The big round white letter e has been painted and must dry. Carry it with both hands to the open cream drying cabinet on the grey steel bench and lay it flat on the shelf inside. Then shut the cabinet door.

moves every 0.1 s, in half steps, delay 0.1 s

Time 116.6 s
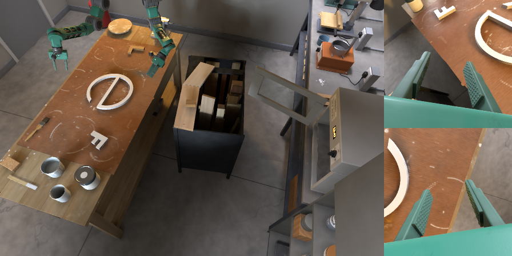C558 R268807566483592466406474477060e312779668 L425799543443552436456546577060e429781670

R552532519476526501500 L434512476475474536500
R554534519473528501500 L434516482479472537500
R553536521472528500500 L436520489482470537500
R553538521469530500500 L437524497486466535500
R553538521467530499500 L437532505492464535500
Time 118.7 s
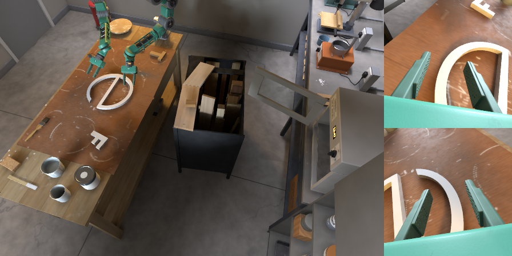C558 R304834580453551428416500555060e316790717 L383835555498551414400500503060e451779672

R497526500 L500526500502500501500
R497550500e501500498 L498546499e492524494
R496568502e505506488 L497564500
R496572499e506510484 L496570499
R498564499 L498566499
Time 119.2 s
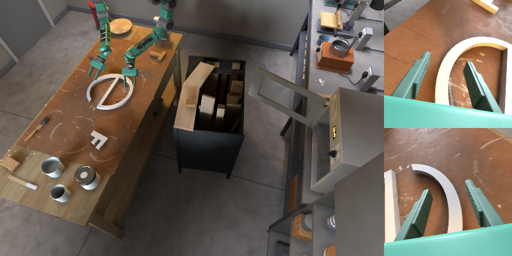C558 R304843580453552428417500555060e317791716 L383842555497552414400500503060e450782671

R500554500500500500500 L500554500
R502540501 L502538501
R500526500 L499526502
R500512500 L500514500
hold
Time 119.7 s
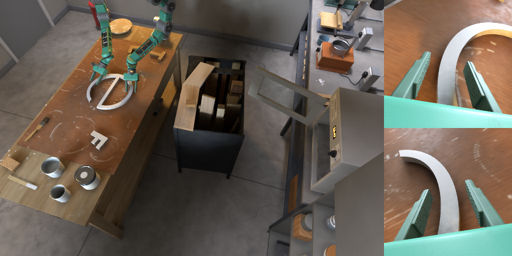C558 R303855579453551428417500555060e317793713 L383854555497552414400500503060e448786669

hold
hold
R500500500500500500460 L500498500500500500460
R500500500500500500460 L500498500500500500460
R500500500500500500460 L500500500500500500460
hold
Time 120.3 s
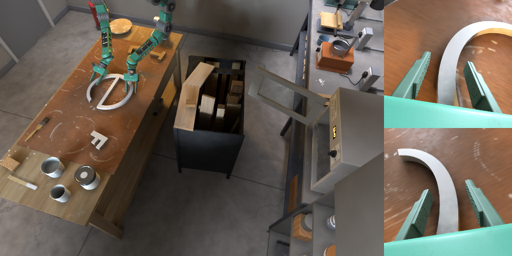C558 R303855580453551428417500555060e317793713 L383855555497552414400500503060e448786669

hold
R500500500500500500460 L500500500500500500460
R500500500500500500460 L500500500500500500460
R500500500500500500463 L500500500500500500462
hold
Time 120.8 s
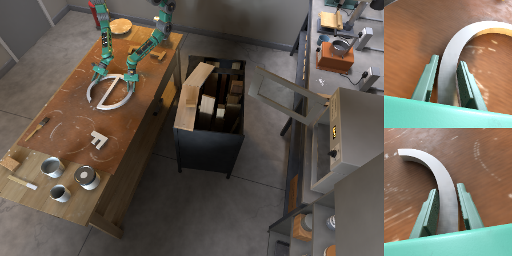C558 R303855580453551428417500555029e317793713 L383855555497552414400500503030e448786669

hold
hold
R497490500 L501490498
R497476500 L501476498
R498448499 L501446498
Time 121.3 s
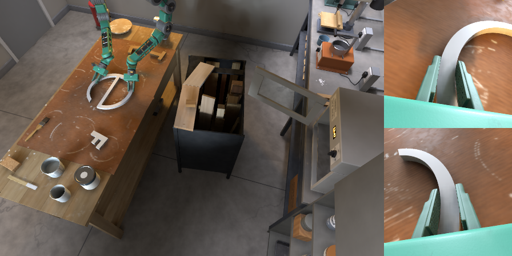C558 R304855580453552429417500555028e317793713 L382855555497552415400500503027e448786669

R498418499 L501416498
R500394500 L503394500
R500388503 L504388501
R504388508 L506388505
R505390512 L508390512
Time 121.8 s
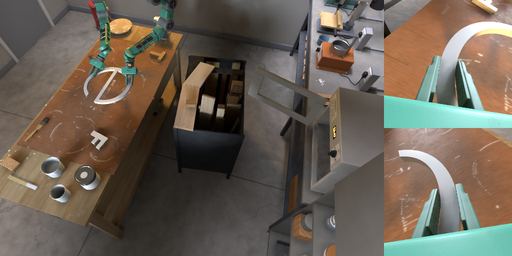C558 R304836580452552429417500555028e316790717 L383836555498553415400500503027e451781672

R509390518 L512390517
R511392522 L513392521497498500500
R514392524 L516392524
R514394527 L517392527
R515392528 L518392528
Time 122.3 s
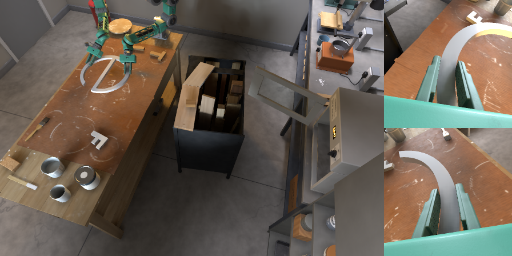C558 R306810585452552429417500556028e314786721 L385810560498552415400500502027e458774677

R514394527500498500500e489494504 L517394527
R514396524e490498497 L517396527
R514404524498496499500 L516402524
R512420520 L515418520500500500500
R507436516 L510436516
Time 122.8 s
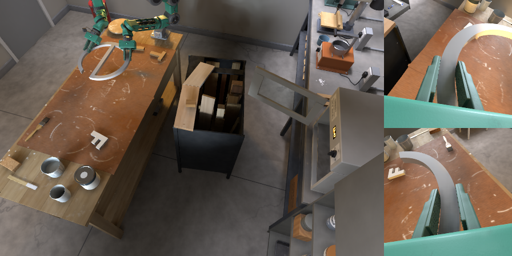C558 R310785591453552429417500555028e311784721 L390785567499552415400500501027e463774679

R505456509 L506456508499500502500
L503476503
hold
hold
hold
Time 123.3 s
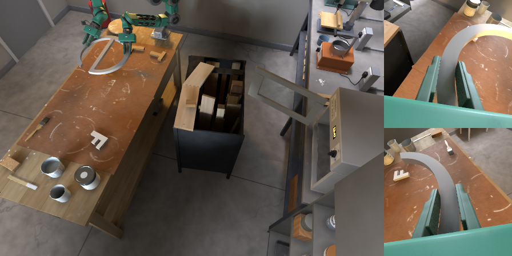C558 R312777594453552429416500555028e310783719 L391777570499552415400500501027e463774678

B501500501
B504501503
B508502506
B513502509
B517503513
B521504516
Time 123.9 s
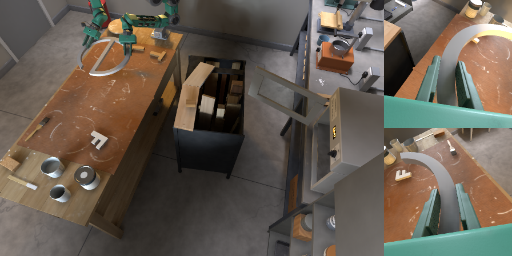C558 R313777588454552428415500553028e309783715 L393777566501553415400500499027e463774676

B525505519
B529506521
B532507524
B535507527
B539508530
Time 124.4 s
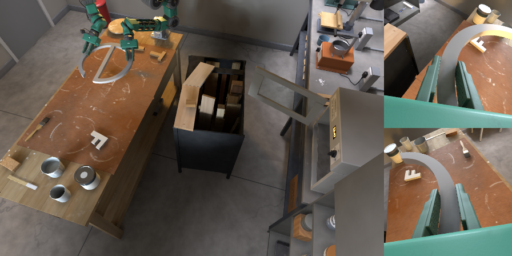C558 R319777568460552424411500546028e305783695 L400777552508553415400500491027e461774668

B543509532
B547510535
B550511538
B552512540
B555512543
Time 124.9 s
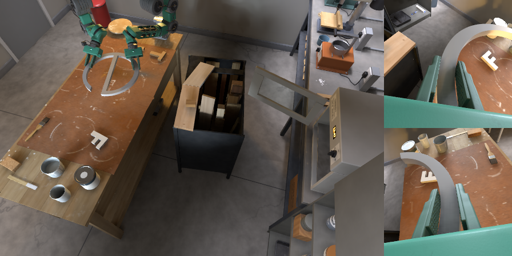C558 R332777536471552420406500534028e302783661 L414777531519552417402500478027e460774654

L503496497 B559513545
B561513546
B562514547
R500498500500498500500 B565515549
B567515551
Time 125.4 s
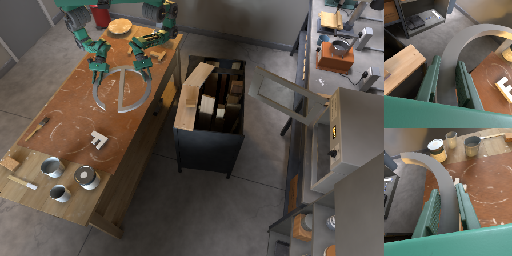C558 R355777497485552416402500518028e304783616 L437777506533553421408500461027e461774636

B569516553
B569516553
B570516553
B571517554
B573517556
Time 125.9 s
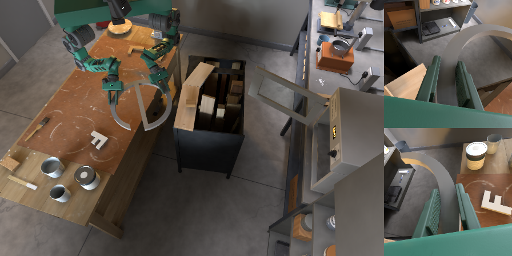C558 R390777457502552415400500498028e316784564 L469777483548553430417500444027e466774614

B574517556
B574517556
B574518556
B573517556
B574517556
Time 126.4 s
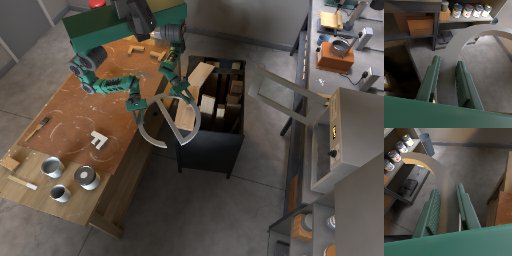C558 R436777423520552417403500476028e340784512 L507777465562552441431500428027e476774593

B574517556
B572517555
B570516554
B569516553
B568516551
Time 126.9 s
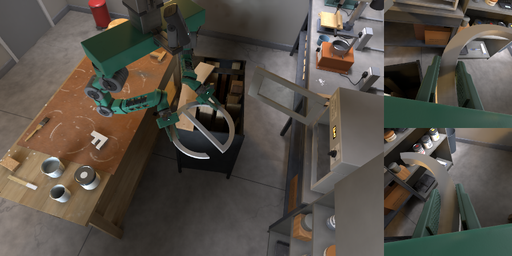C558 R486777400537552423410500457028e375784467 L547777456573552455448500415027e490774575

B566515550
B565515549
B563514548
B560513546
B557513544
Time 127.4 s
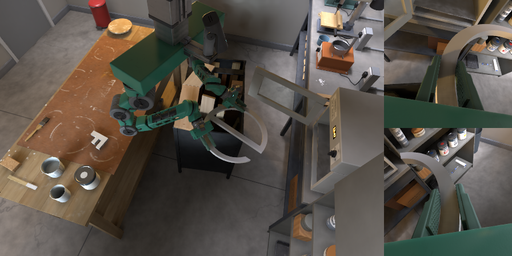C558 R535777389551552431420500441028e413784434 L585777455580552470465500406027e506774561

B554512541
B552511540
B550511538
B546510535
B543509532
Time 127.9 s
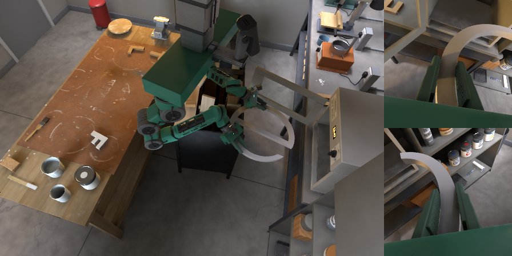C558 R575776387561552440430500429028e449784412 L614777460583552482479500402027e521774552

B540508530
B536507527
B532507524
B528506521
B519504519
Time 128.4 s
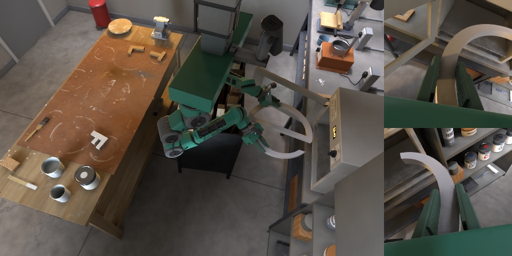C558 R605777389567552447438500422028e480784399 L635777466585552492490500400027e534774547

B507503516
B499502513
B498501509
B499501506
hold
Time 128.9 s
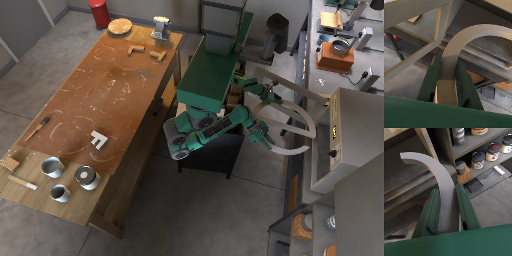C558 R610777393569552450441500419028e485784397 L637777471585552495495500400027e532774548

hold
hold
hold
hold
R500500500500500500500 L500500500500500500500
R500504500 L500504500
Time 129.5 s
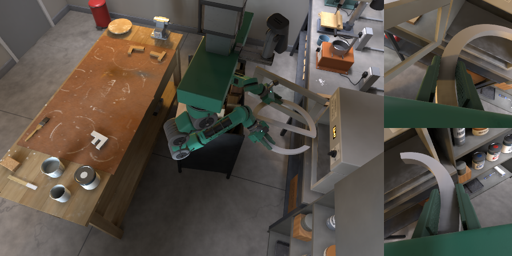C558 R610777393569552450441500419028e485784397 L637777471585553495495500400027e532774548

R500516500e500518500 L500516500e500518500
R500532500e500536500 L500532500e500536500
R500548500e498548499 L501548498e499548502
R501556498e494546498 L501556498e497548503
R502554501e494546498 L500554500e497548503
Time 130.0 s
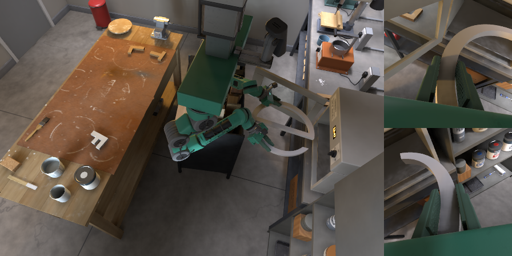C558 R610784393569552450441500419028e484791397 L637784471585553496495500400027e532782548

R500548500e498546499 L500546500e499546502
R500542500e500548500 L500540500e500546500
R500544500e500548500 L500544500e500548500
R500540500e502548501 L500542500e500548500
R502528501e506544502 L501528498e501542498
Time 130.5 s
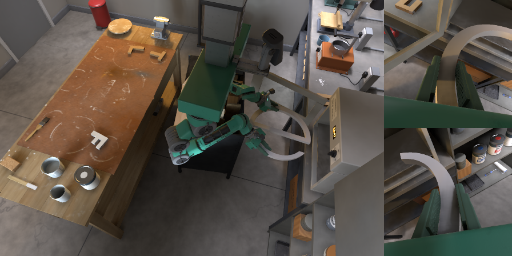C558 R610797393569552450441500419028e484803397 L637797471585553496495500400027e532793548

L503512500
hold
R500498500 L500498500
hold
hold
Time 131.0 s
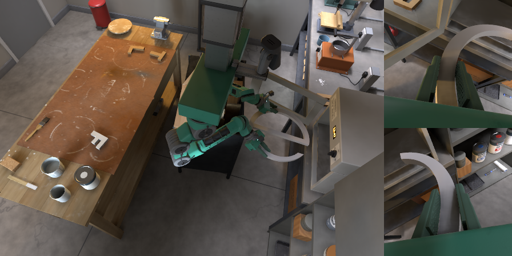C558 R610799393569552450441500419028e485806397 L637799471585553496495500400027e532796547

R513512500500500497500e498498499 L520512498500502497500e496516489
R528526500498504496500e518510507 L541526495498506496500e493530474
R546544501498506496500 L567544491498510496500
R561552501498508493500 L587552489497510495500
R572556500498508493500 L600554486498512493500
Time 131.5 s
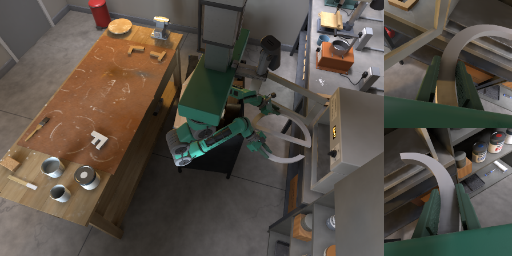C558 R614804393568551447439500421028e488808398 L644804470585551493492500400027e531801543

R579552495498508493500 L605550483497510495500
R587542489498506496500 L607540477498508496500
R596534481 L610534474498506496500
R603524476500500497500 L612524471
R608518473 L612518468
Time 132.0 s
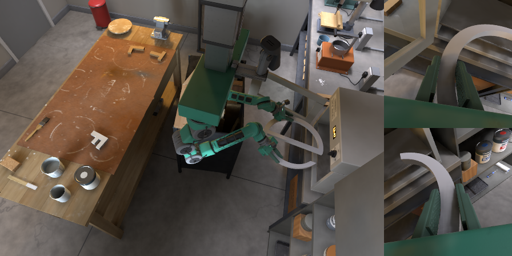C558 R634816390566548442433501426028e505814405 L669816465587548486484499401027e539808527

R612514471 L613512466
R614510469 L613510466
R612510468 L610510467
R611510470 L610510467
R614510469 L612510465
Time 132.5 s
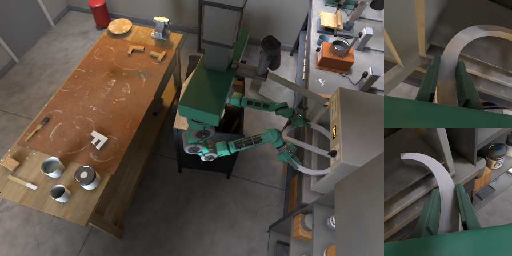C558 R661820383566548441433502426028e528813409 L696820457587547485484499401027e561810513

R614506469 L613508466
R614506469 L613508466
R614506469 L612506465
R614504469 L612504465
R614504469 L612504465
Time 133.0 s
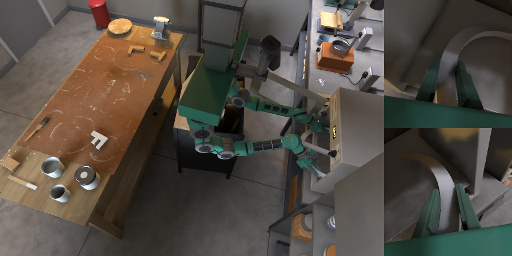C558 R688823374565548441433502426028e553806408 L724823449587547485484499401027e585803501

R609504471 L608504467
R603504473 L601504469
R589504477 L584504474
R575504481 L570506478
R554504488 L552504484
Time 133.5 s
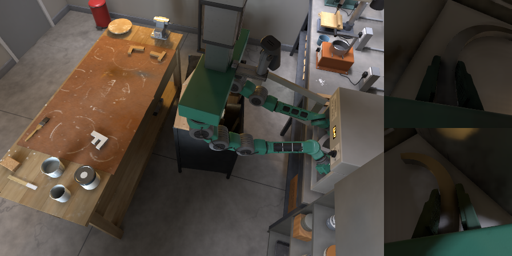C558 R713825367566547441433502426028e577788406 L749825441587547485484499401027e609787491

R535502492e548422495 L534502487
R517502498500498500500e525450498 L515502494
Re508480499 L505500497
hold
R503498503
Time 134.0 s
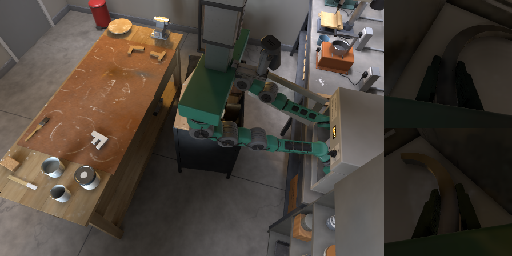C558 R721826364565548441433501426028e588772404 L757826439587548485484499401027e618775487

hold
hold
R503502503 L500500500
R503506503 L500506500
R503510503 L501510498
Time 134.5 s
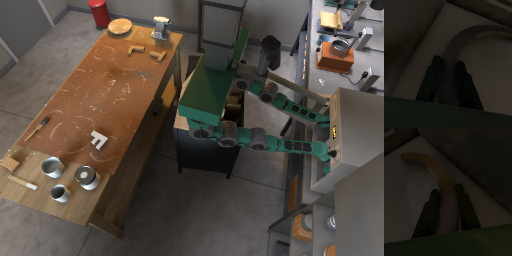C558 R721826364565548441433502426028e588772404 L757826439587548485484499401027e618775487

R504510501 L501510498
R504512501 L500512497
R502516501e511474499 L498516499
R499498502500500500500e499506502 L500498500500500500500
L496500499
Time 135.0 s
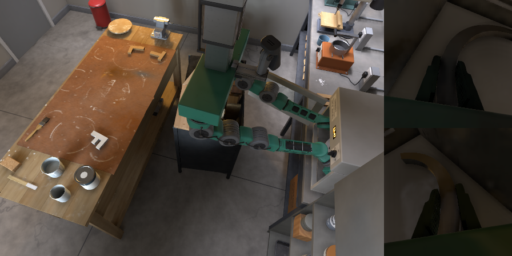C558 R722827364566547441433502426028e590769404 L757827439587547485484499401027e619774487

hold
hold
L501498498
hold
R503500503500498500520 L498500499499500502521
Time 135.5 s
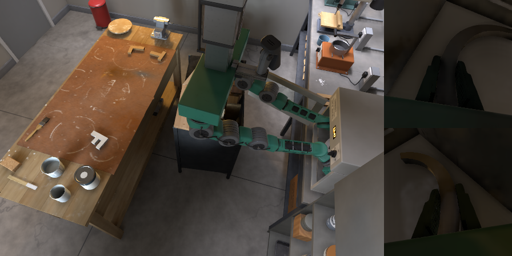C558 R721827364565547441433501426028e589771404 L757827439587547485484499401027e619774487

hold
hold
hold
hold
hold
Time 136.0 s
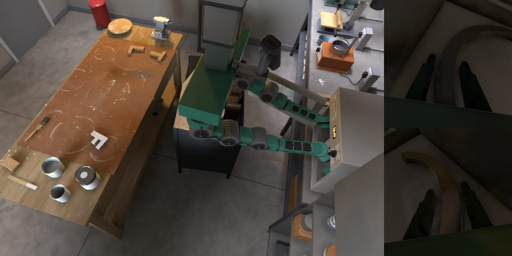C558 R722827365566547442433501426048e589771404 L757827439587548485484498401048e619774487

R497498500 L499500502
R487490510 L485492503
R475484521 L469482506e458566517
R458480532e444582514 L445480509
R443476538 L425476516
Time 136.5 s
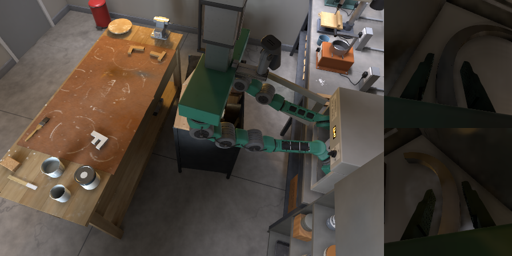C558 R718825367566547442433501426048e584778405 L753824439587548485484498401048e615780489

R428474539 L408472520e412594534
R419482535 L396482526e407588537
R413494530 L389492530
R413496524 L390496533
R413500524 L390498533
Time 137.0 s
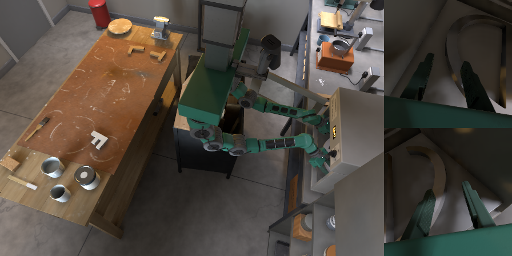C558 R700820376566547442433502425048e566797409 L729820446587548485484498401048e593801497

R413498521 L388498535
R412496518502500501500 L390494536500498503500
R409496513502498504500 L392492540501498506500
R407494506503496505500 L395490546501496511500
R404492496505494509500 L397488552502494517500
